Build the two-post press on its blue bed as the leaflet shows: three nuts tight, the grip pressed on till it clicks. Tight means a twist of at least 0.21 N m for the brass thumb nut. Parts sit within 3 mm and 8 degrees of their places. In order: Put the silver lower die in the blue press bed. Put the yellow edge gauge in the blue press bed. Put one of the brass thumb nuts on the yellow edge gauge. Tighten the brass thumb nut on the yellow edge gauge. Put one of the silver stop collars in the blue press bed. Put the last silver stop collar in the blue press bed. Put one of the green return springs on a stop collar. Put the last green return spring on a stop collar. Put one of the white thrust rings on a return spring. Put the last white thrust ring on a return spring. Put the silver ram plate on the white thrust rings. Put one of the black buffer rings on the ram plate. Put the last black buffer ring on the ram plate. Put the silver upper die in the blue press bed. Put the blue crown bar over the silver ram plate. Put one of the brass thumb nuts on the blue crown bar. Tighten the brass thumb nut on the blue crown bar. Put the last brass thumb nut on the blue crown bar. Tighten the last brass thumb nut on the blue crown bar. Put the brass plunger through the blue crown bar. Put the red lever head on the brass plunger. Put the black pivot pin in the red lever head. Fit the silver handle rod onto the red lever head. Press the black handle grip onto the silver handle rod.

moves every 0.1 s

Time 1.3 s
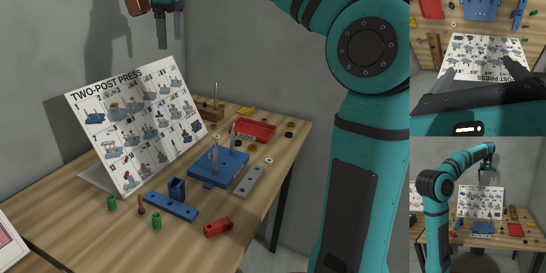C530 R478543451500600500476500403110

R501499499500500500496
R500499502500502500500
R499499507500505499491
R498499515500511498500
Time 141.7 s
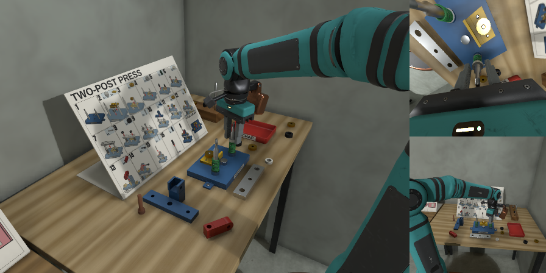C530 R523612440500600500435500576032

hold
R501499499
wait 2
R501486499
R501471499
R501451499
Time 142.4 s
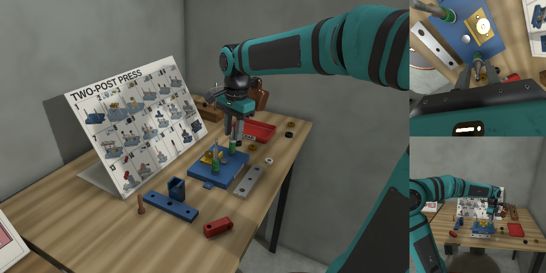C530 R524608440500600500435500576032

R503441499500500500505
R518453498500499500500
R536475496500497500507
R549503495500496500500
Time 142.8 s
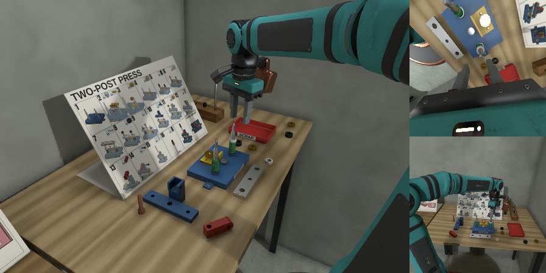C530 R530595439500600500434500575039

R553523494500496500500
R551538495500496500500
R547546495500496500500
R542551496500496500500
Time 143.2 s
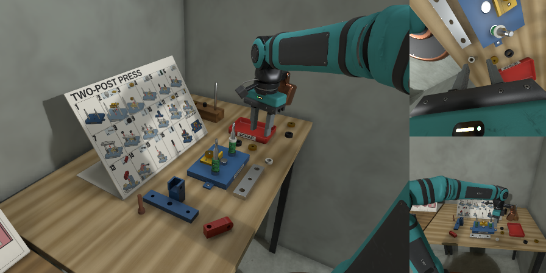C530 R545606438499600500431500572039

R535553496500496499500
R525549497
R515540497501498499500
R507525498
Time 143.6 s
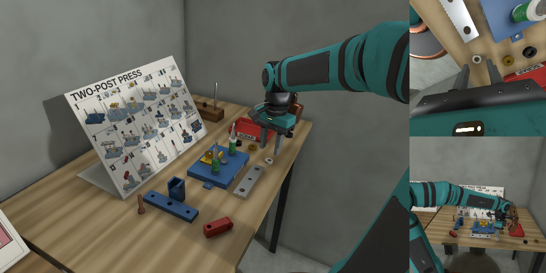C530 R553621437500600500429500570039

hold
hold
hold
hold
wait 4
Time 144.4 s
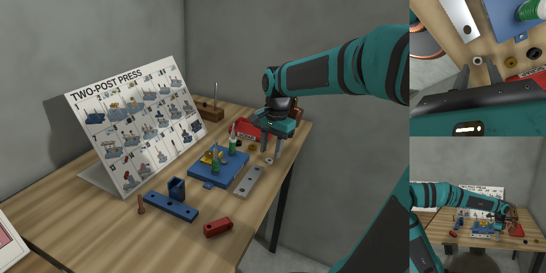C530 R553623437500600500428500570039

R501508499
R501516499
R501521499
R501519500
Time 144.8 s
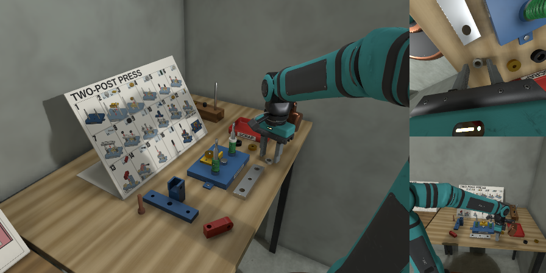C530 R553628437500600500428500570039

R501512499
hold
hold
R500500499500499500460
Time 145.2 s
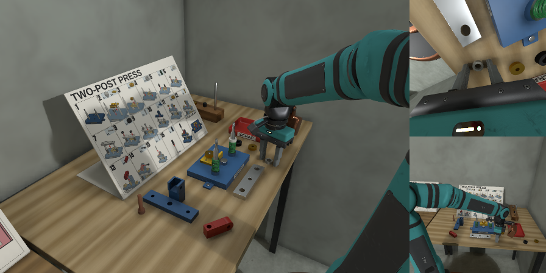C530 R553630437500600500428500570039

hold
hold
hold
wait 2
R501490500
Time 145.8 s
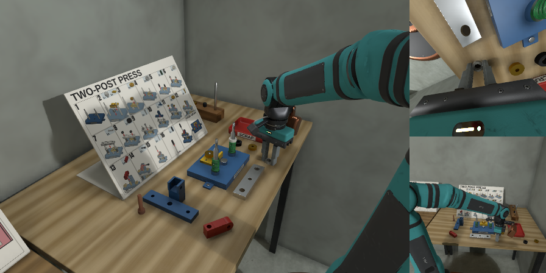C530 R553630437500600500428500569022

R501480500
R501467499
R501460499
R501462499
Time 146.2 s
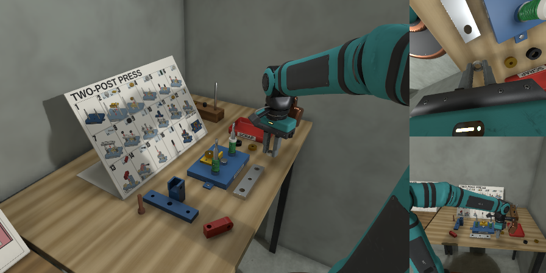C530 R553621437500600500428500569022

R500469499
R500480499
hold
hold
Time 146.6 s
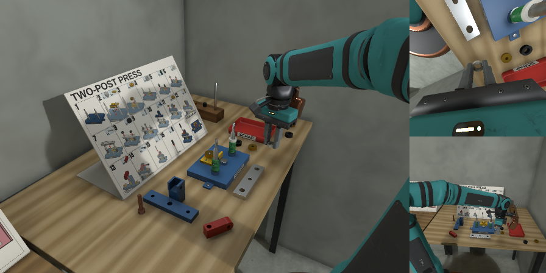C530 R553615437500600500428500569022

hold
hold
R496491497500497500500
R490482494500492500500
R480470489500486500500
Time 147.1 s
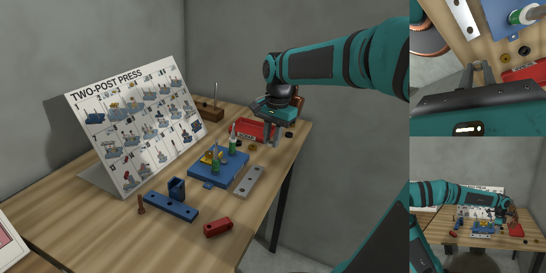C530 R552614437500600500427500568022

R472462485500481500500
R464458480500478501500
R459458478500476501500
R455463475499476501500
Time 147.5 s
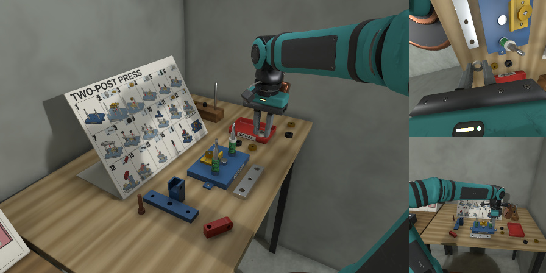C530 R541601431501600501413500549022

R452467474499475501500
R449474473499475501500
R446479472500475501500
R446488472500476501500
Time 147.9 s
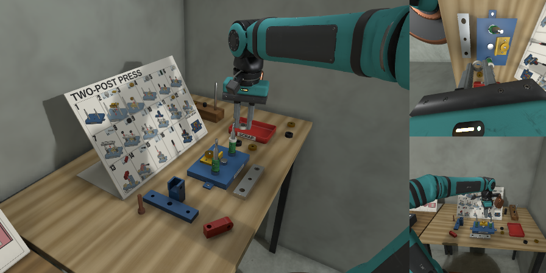C530 R526592424501600500403501524022

R448496472500477501500
R460507478499481501500
R473515485499486501500
R486514492
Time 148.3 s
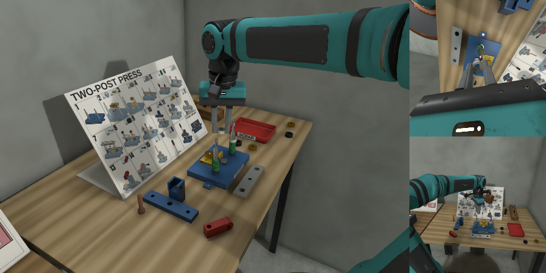C530 R512593416501600500400501502022

R494509497
hold
hold
hold
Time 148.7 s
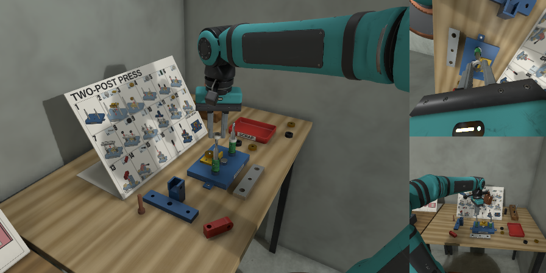C530 R510595416500600500400500499022

hold
R501499499
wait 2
R501508499
R501517499
R501525499
R500528500501500500500
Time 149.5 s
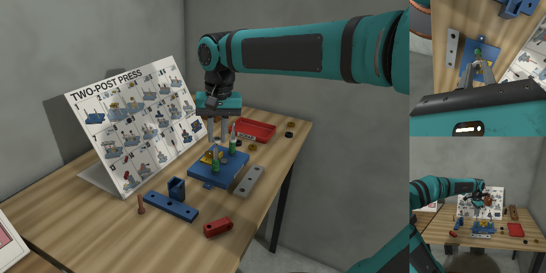C530 R510599416500600500400500499022

R501528500
R500527500
R501526499
R501523499
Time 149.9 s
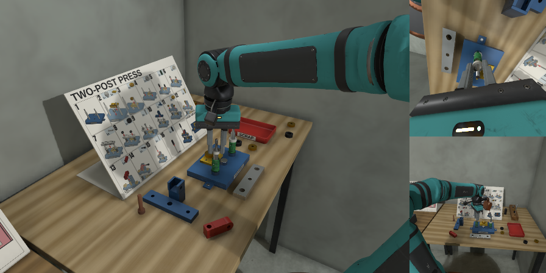C530 R510608416500600500400500499022

R501516499
hold
hold
hold
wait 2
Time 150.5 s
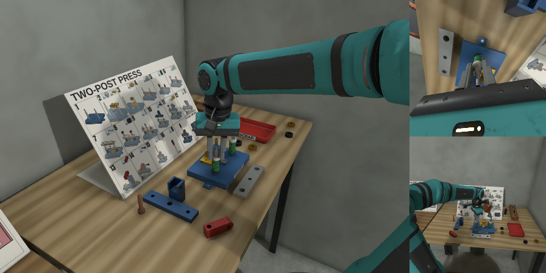C530 R510612416500600501400500499021

R501500500500500500515
R501500500500500500512
hold
hold
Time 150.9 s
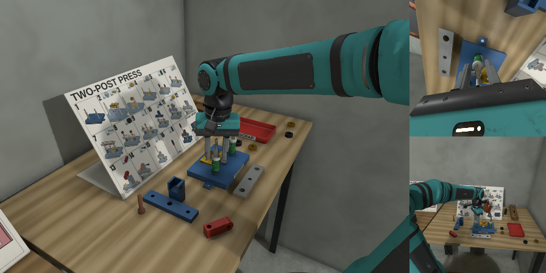C530 R510613416500600500400500499033

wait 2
R500486499
R500471499
R500450499
R504439499500501500511
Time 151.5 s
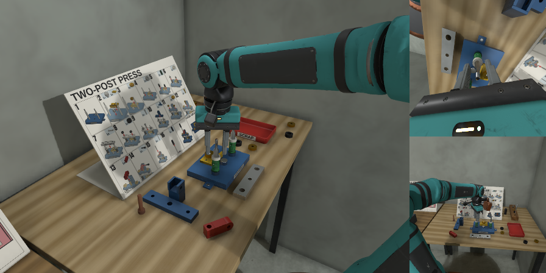C530 R510606416500600501400500499033

R518447498500507500500
R534467497500514500515
R546496496500519500500
R549520495499521500500
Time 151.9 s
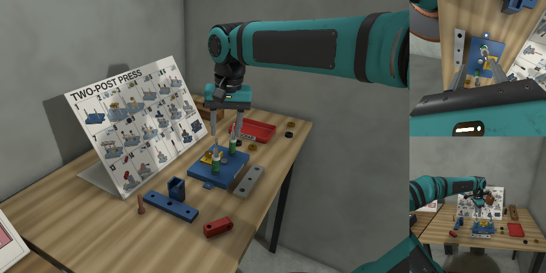C530 R518593415500600501401500511052

R545538494500522500500
R539550494500522500500
R531556492500522499500
R524558492500521499500
